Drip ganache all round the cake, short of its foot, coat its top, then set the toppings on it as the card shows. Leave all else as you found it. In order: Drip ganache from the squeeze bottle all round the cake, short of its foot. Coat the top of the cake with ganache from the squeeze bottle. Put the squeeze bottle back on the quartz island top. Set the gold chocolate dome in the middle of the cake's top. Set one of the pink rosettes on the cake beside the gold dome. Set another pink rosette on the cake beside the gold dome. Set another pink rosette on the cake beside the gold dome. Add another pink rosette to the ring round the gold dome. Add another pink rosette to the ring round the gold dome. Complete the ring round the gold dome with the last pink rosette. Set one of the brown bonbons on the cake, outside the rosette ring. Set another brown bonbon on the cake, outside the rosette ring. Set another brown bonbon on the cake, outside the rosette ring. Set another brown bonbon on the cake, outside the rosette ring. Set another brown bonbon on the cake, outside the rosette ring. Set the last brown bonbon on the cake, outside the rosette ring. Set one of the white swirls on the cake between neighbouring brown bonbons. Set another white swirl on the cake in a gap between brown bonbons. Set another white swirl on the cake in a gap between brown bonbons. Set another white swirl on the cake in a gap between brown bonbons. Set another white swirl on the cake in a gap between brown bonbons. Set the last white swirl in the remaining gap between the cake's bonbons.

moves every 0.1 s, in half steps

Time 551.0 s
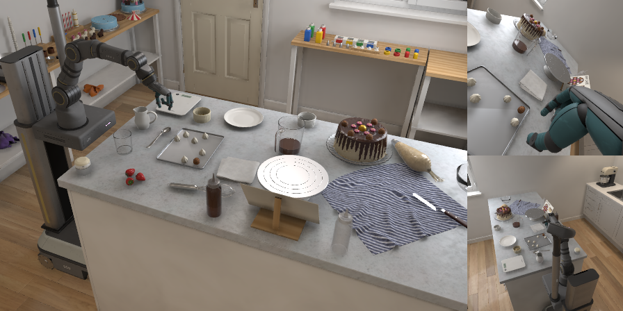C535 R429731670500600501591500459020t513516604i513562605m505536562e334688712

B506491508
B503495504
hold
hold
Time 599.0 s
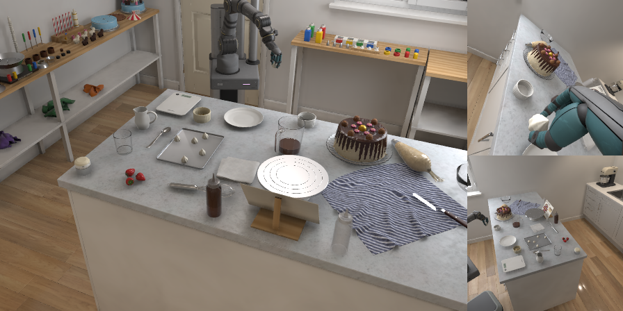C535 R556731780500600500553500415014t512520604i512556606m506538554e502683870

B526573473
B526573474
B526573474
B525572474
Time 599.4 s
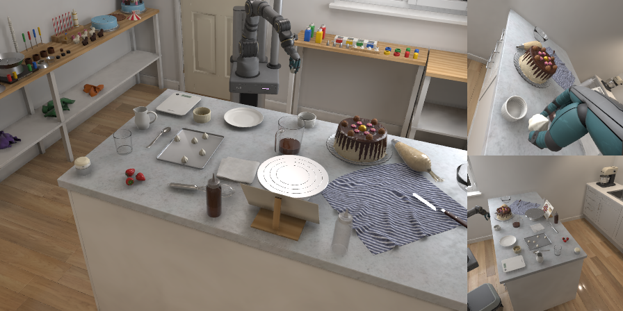C535 R577731765500600500546500411014t512520604i512556606m506538554e531683858

B525572474
B524571474
B524569474
B524567475
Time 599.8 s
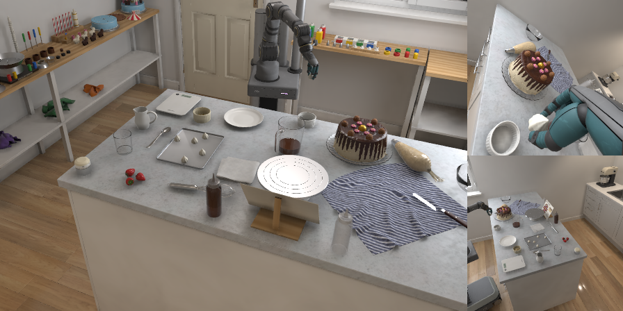C535 R596731748500600500539501408014t512520604i512556606m506538554e557683845

B523566476
B522565477
B521562478
B521560479
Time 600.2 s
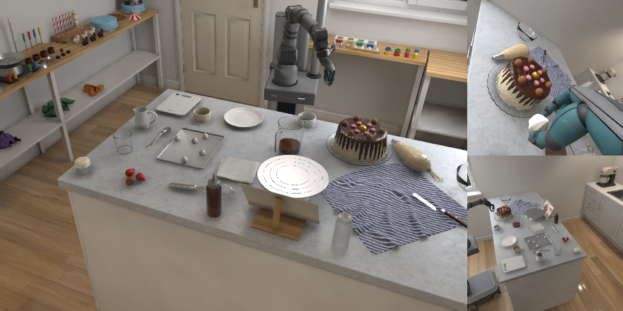C535 R613731731500600500532501405014t512520604i512556606m506538554e581683831

B520557479
B519554480
B518551481
B516549483
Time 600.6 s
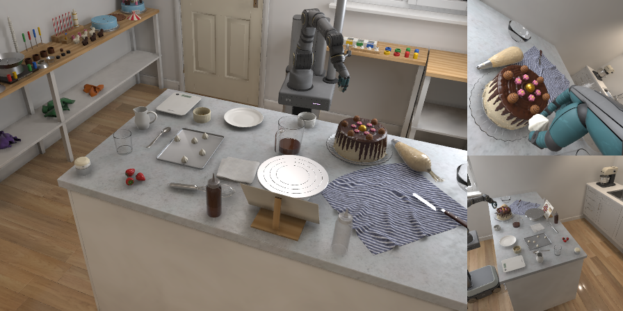C535 R625731716500600500526500404014t512520604i512556606m506538554e599683817

B515545484
B514541485
B513538486
B512535487
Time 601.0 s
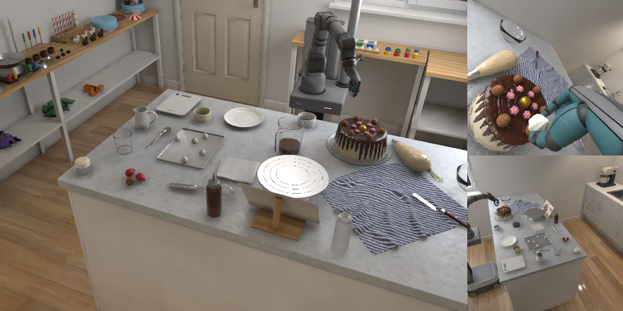C535 R635731704500600500522501402014t512520604i512556606m506538554e613683806

B510531489
B509526491
B507522492
B506518493
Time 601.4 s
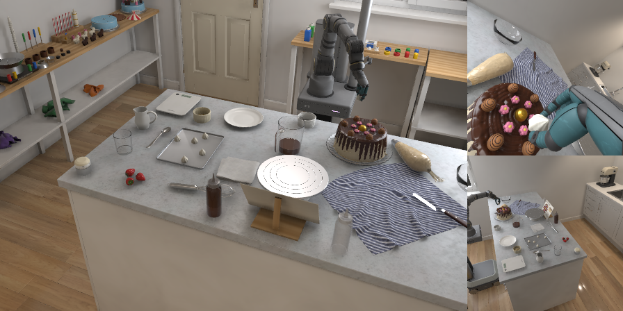C535 R641731696500600500519501402014t512520604i512556606m506538554e622683799

B505514495
B504510496
B502506498
hold
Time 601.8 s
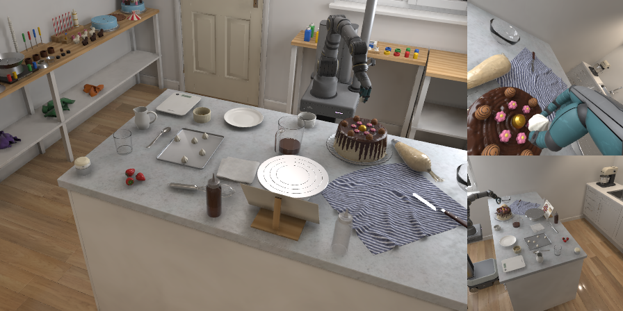C535 R643731693500600501518501402014t512520604i512556606m506538554e626683796

hold
hold
hold
R484506489500510500500
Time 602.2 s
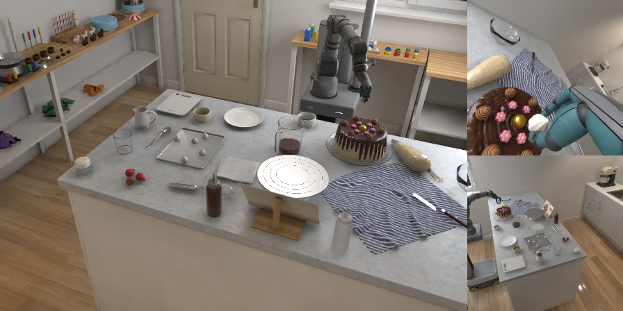C535 R643731693500600500518500402014t512520604i512556606m506538554e626683796

R471512478500524500500
R457518467500540500500
R451524463500554500500
R448528462500562500500
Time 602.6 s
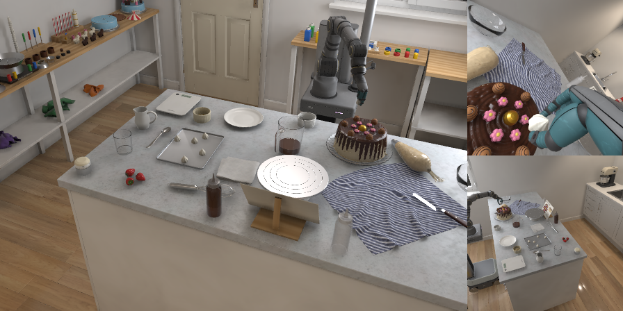C535 R638733689500600501501501400014t512520604i512556606m506538554e626684793

R451532463498568501500
R453536464498570501500
R456542465498570501500
R457552467498572501500t501508499
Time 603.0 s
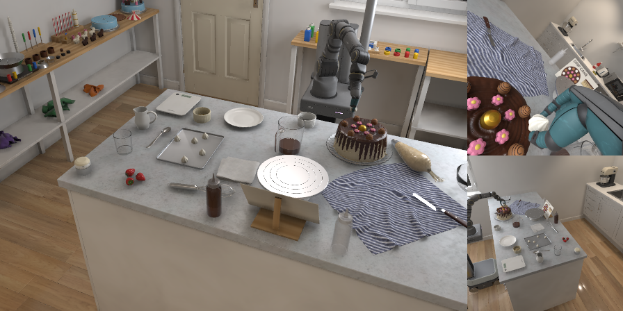C535 R630739683500600501465501406014t512520604i512556606m506538554e628687786

R460564470498568501500
R468582477498554501500
R480596485498534501500
R488590492
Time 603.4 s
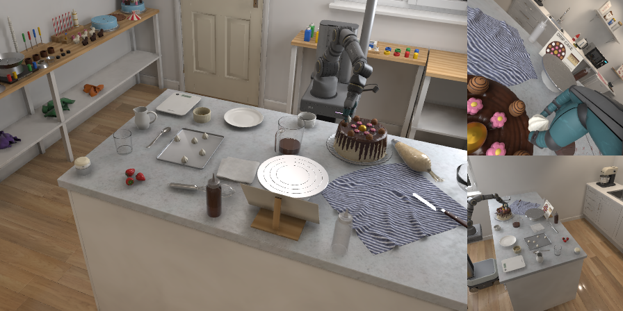C535 R625751679500600500438500422014t512520605i512556606m506538554e631691779

R495572498
R496544500
hold
hold
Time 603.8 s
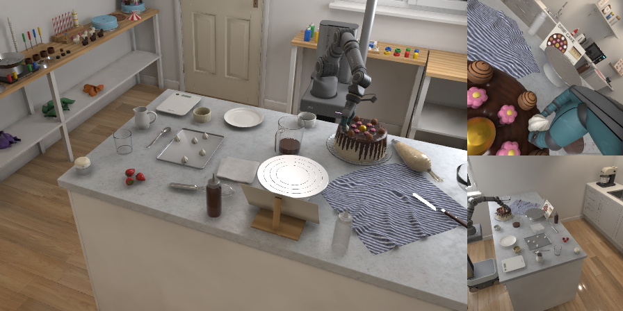C535 R625760679500600500436500423014t512520605i512556606m506538554e632693776

hold
hold
R498500501t501507499i501494499
R498502501t500502500i500498500
Rt500499500i500501500
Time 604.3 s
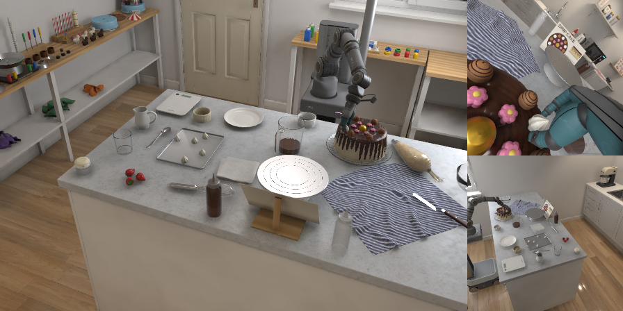C535 R625760679500600500436500423015t512520605i512557606m506538554e632693776

R498500501t500498500i500501500
R498488501t500498500i500502500
R498472501t500498500i500502500
R496448500t500496500i500506500m500500501
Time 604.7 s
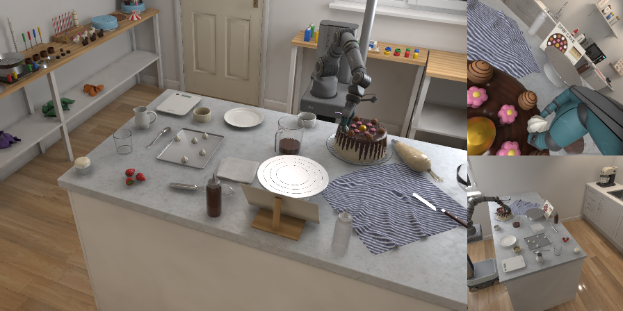C535 R625759679500600500436500423018t512517605i512559606m506538554e632693777

R488428503t500498500i500504500m500499504
R464416507500496500500t501500500m500500505
R436412513500490500500m500500505
R408420519500484500500i500500499m500500504
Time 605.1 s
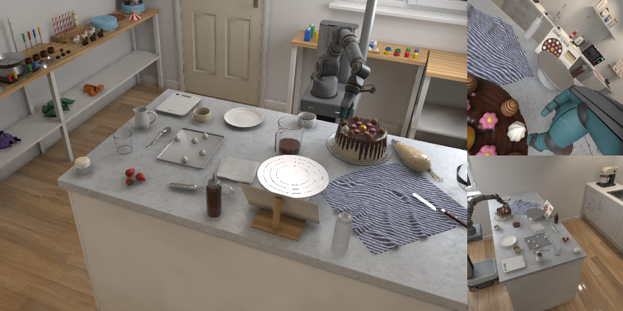C535 R621748680500600500437500422021t513516605i512562606m506537559e630691780

R390430523500478500500
R378444526500476500500m499499502
R374452528500474500500
R372460526500474500500
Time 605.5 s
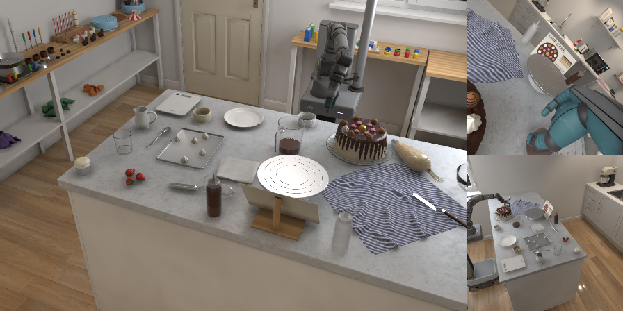C535 R603738683500600500447500415020t513516605i512562605m505536562e623688785

R370464527500474500500
R376470527500476500500
R386474524500480500500
R406482520500486500500
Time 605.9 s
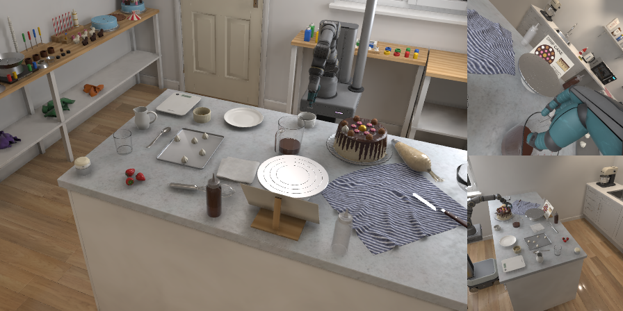C535 R584733687500600500458500409020t513516605i512562605m505536562e616687787

R430488514500490500500
R456492509
hold
R490498502
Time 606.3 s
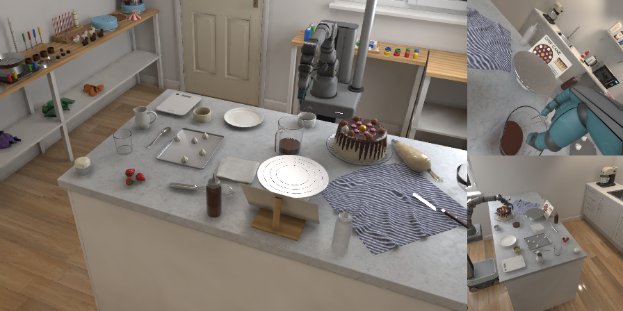C535 R575731689500600500462500407020t513516605i512562605m505536562e613688786

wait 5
R500500500
hold
hold
B500499500
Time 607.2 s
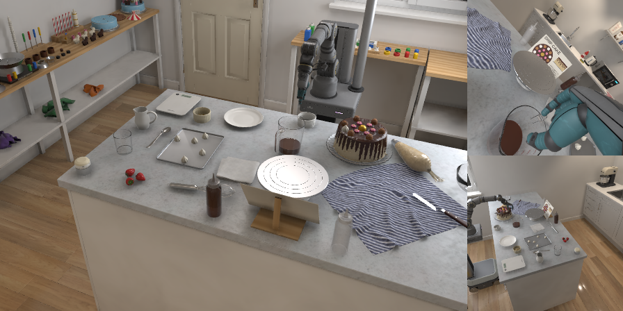C535 R575731689500600500462500407020t513516605i512562605m505536562e613688786

B499497501
B497493503
B495488505
B494483506
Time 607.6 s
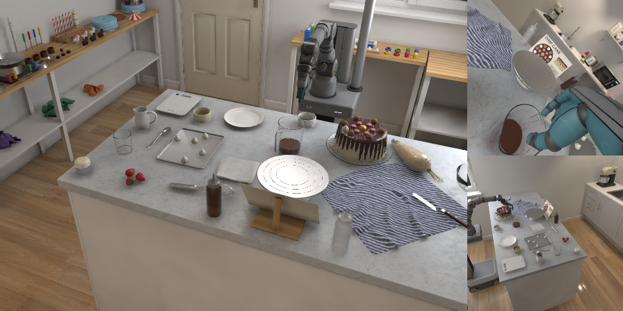C535 R574731691500600500463500407020t513516605i512562605m505536562e611688788

R496500502 B493479508
B492476509
B490472511
B489468512
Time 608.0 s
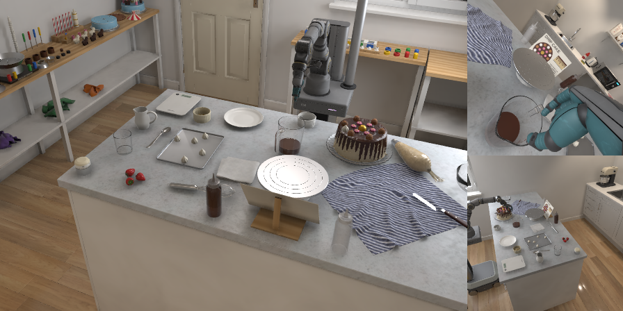C535 R570732696500600500466500406020t513516605i512562605m505536562e604688795

B488464513
B487461515
B485457517
B484454518
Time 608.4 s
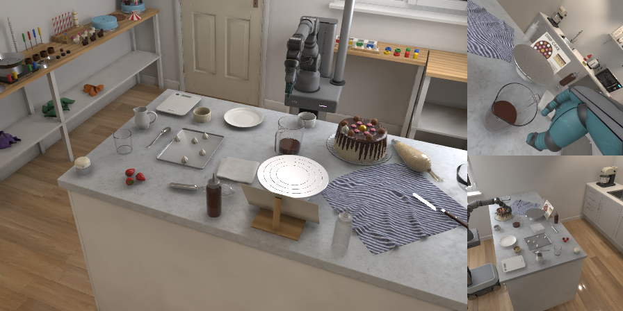C535 R562732704500600500470500405020t513516605i512562605m505536562e592688804

B483451518
B483448519
B482444521
B481442522
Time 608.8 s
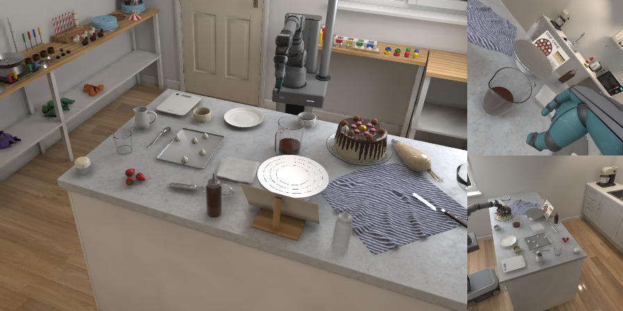C535 R551731715500600500475500403020t513516605i512562605m505536562e575688817

B479440523
B479437524
B478435525
B478433525
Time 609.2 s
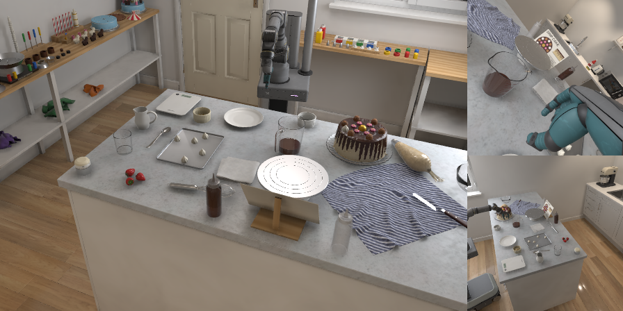C535 R538731728500600500482500402020t513516605i512562605m505536562e554688831

B477432526
B477430527
B476429527
B476428527
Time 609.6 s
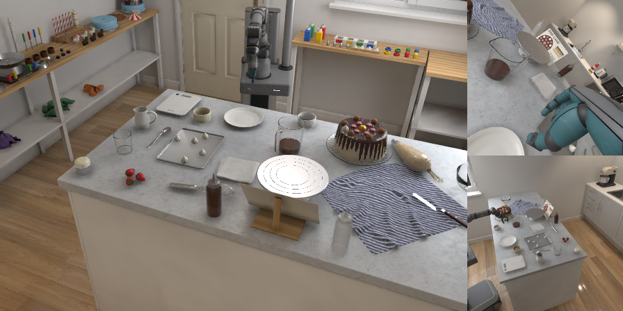C535 R522731740500600500490500401020t513516605i512562605m505536562e530688844

B476427527
B476426528
B476426528
B476427528
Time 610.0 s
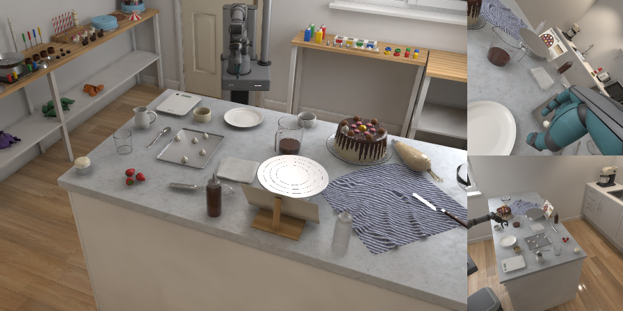C535 R503731752500600500498500400020t513516605i512562605m505536562e503688856

B476427527
B476427527
B476428527
B477429527
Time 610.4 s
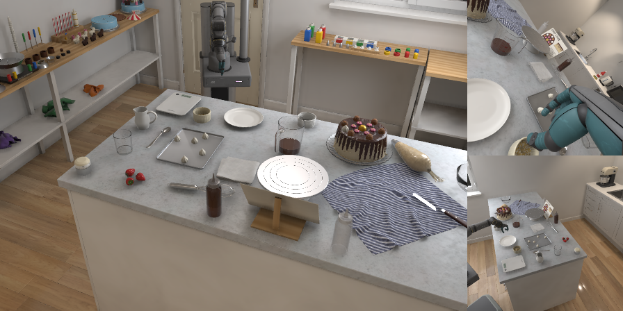C535 R484731762500600500506500400020t513516605i512562605m505536562e476688866

B477430527
B477431526
B478433525
B478435525
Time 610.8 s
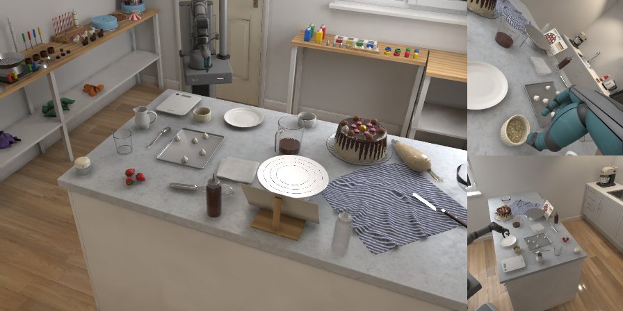C535 R465731771500600500514500401020t513516605i512562605m505536562e449688873

B479437524
B480440523
B481442522
B481445521
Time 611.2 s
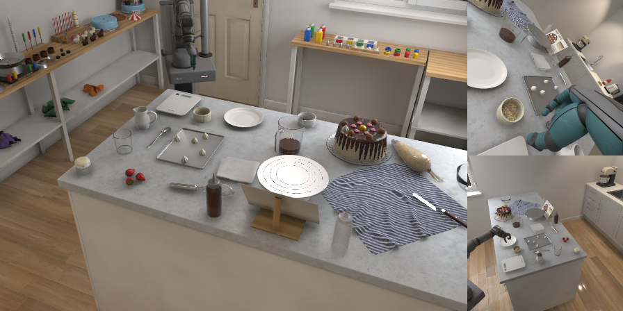C535 R449731776500600500521500402020t513516605i512562605m505536562e426688878

B482447520
B483450519
B484454518
B486457516
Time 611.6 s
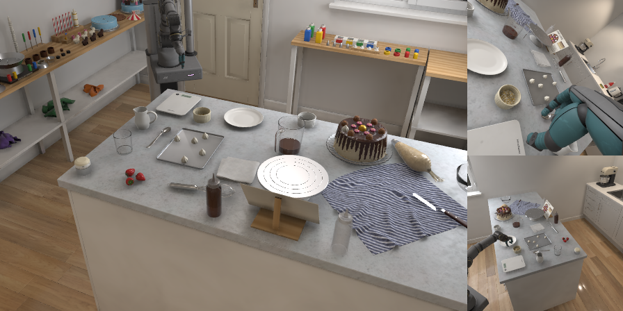C535 R434731781500600500526500404020t513516605i512562605m505536562e406688881

B487461515
B488464514
B489468512
B490471510
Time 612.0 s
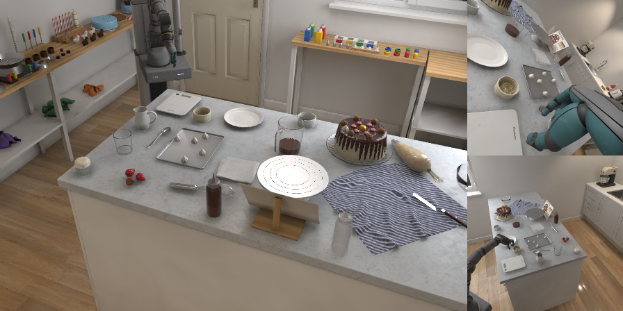C535 R424731783500600500530500405020t513516605i512562605m505536562e391688882

B491476509
B493480508
B494484507
B496487505
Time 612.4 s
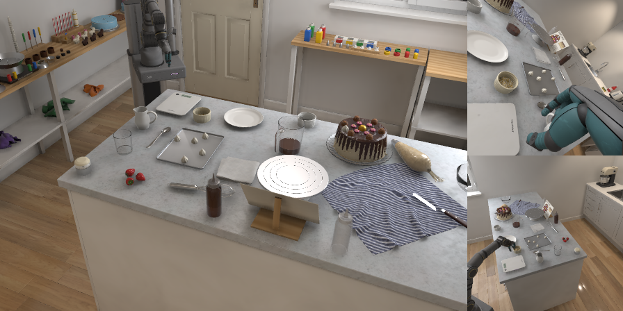C535 R418731784500600500533500405020t513516605i512562605m505536562e382688882

B497492503
B499496501
hold
hold
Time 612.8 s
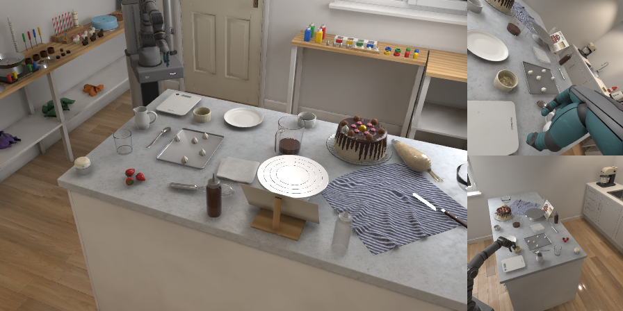C535 R416731784500600500533500406020t513516605i512562605m505536562e380688882

hold
hold
hold
B501497502
B503492505
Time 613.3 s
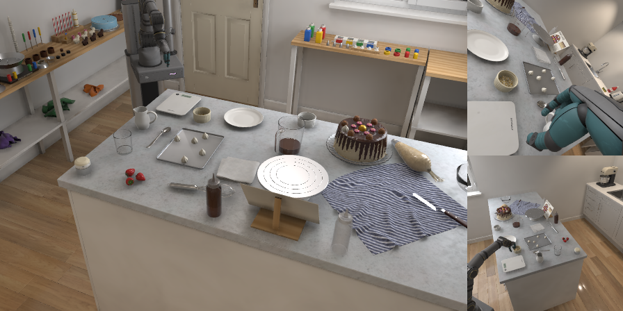C535 R417731784500600500533500406020t513516605i512562605m505536562e380688882

B506487508
B508482510
B510477513
B512472516
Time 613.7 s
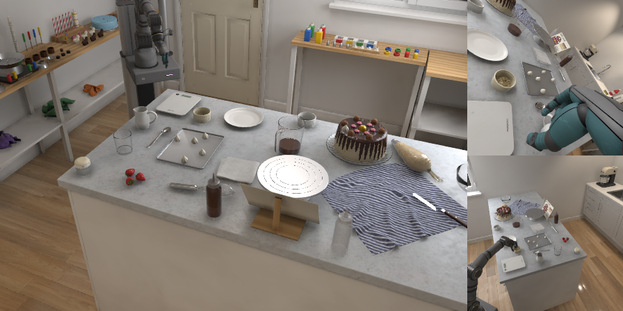C535 R415731780500600500537500407020t513516605i512562605m505536562e376688877

B514468519
B516463522
B518459524
B520455526
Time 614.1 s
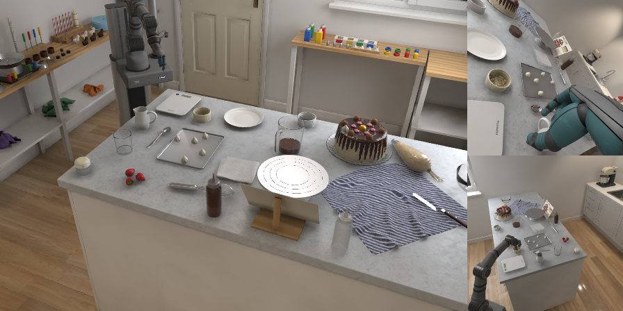C535 R412731771500600500543500410020t513516605i512562605m505536562e367688866

B522452529
B524448531
B525445532
B527442534
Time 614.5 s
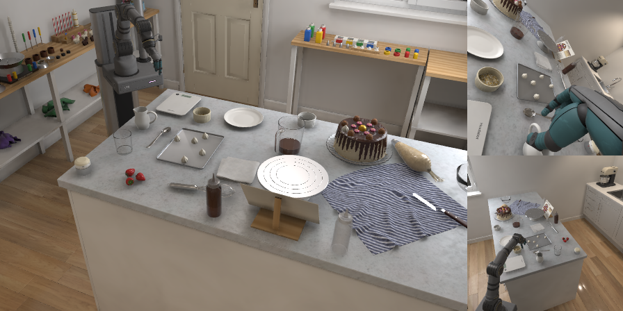C535 R408731758500600500551500414020t513516605i512562605m505536562e355688849

B528440536
B529438538
B530436539
B531434539
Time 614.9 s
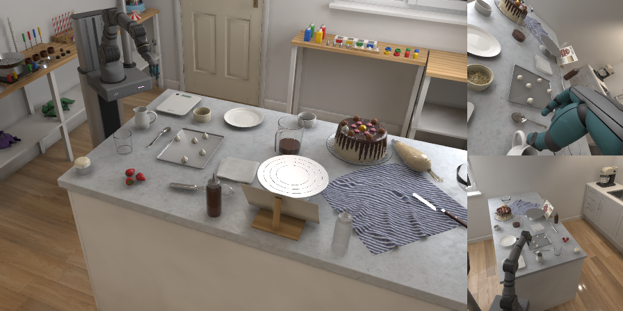C535 R407731742500600500560500420020t513516605i512562605m505536562e344688827

B531432540
B532431541
B532431541
B532431541
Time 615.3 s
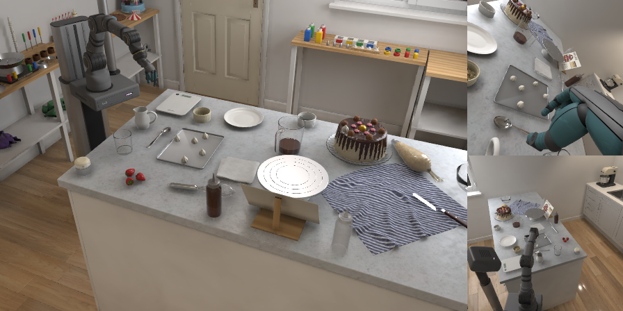C535 R406731725500600500569500428020t513516605i512562605m505536562e334688802

B532431541
B532432541
B532433540
B531434539
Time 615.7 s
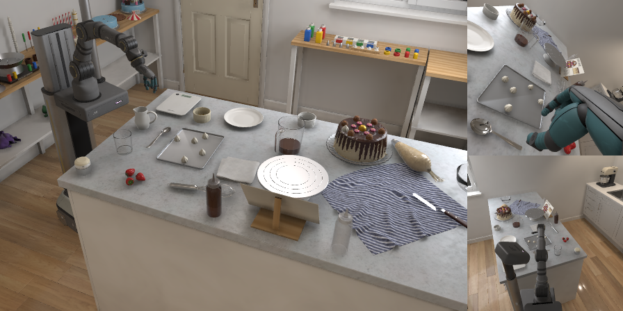C535 R408731708500600500578500437020t513516605i512562605m505536562e327688776

B530435538
B529437538
B528439536
B526442534
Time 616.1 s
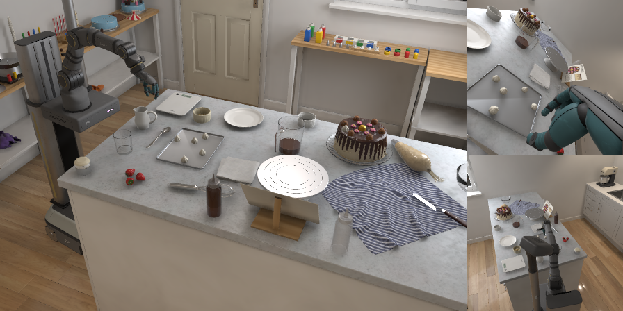C535 R412731693500600500584500446020t513516605i512562605m505536562e323688751

B525445533
B524448531
B522452529
B520455527
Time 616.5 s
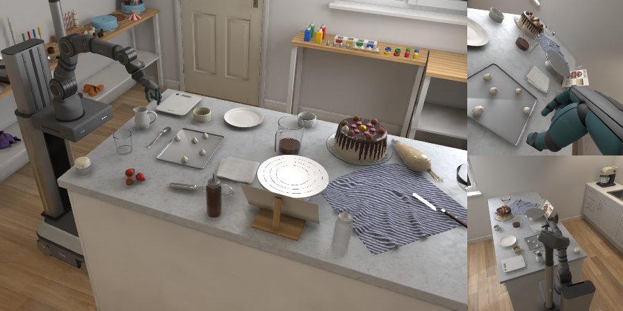C535 R416732681500600500589500454020t513516605i512562605m505536562e323688730

B518459524
B516463521
B514468519
B513473517
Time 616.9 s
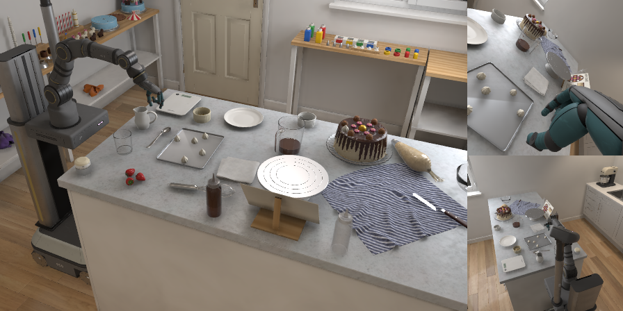C535 R419731673500600500591500459020t513516605i512562605m505536562e323688715

B510477514
B508482511
B506486508
B504492505
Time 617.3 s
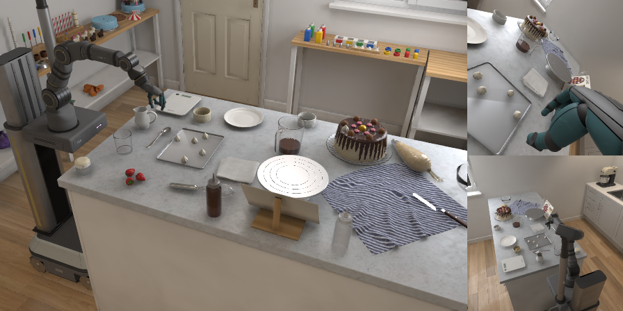C535 R421732669500600500592500462020t513516605i512562605m505536562e324688708

hold
hold
hold
hold
hold
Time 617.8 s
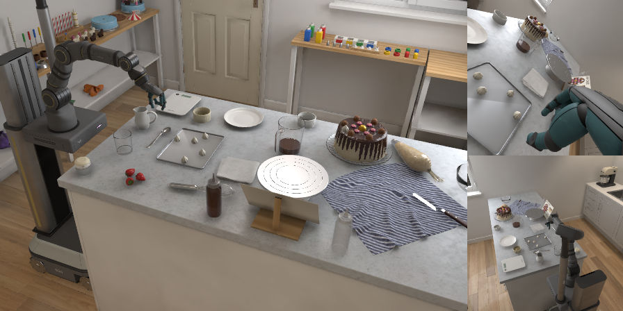C535 R421731669500600500593500462020t513516605i512562605m505536562e324688707

R516510491t500499499i500501500
R533522481500502500500
R555544467500506500500t500499500
R571560458500508500500
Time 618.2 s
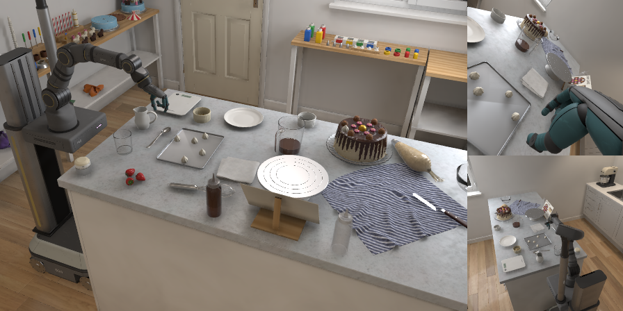C535 R425734667500600500592500461021t513516604i512563605m505536562e328691705

R578576454500510500500
R578588454499512498500
R573598459499514498500
R566604462499514498500
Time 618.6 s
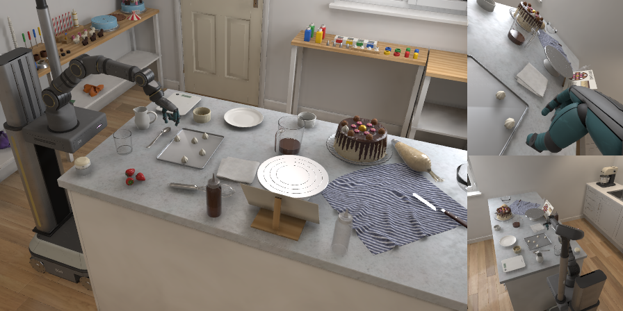C535 R437747660499600500590501456022t513515605i512563605m505536562e341702700

R558612468499514498500
R549618472499514498500
R536618477499514498500
R526614484499512498500
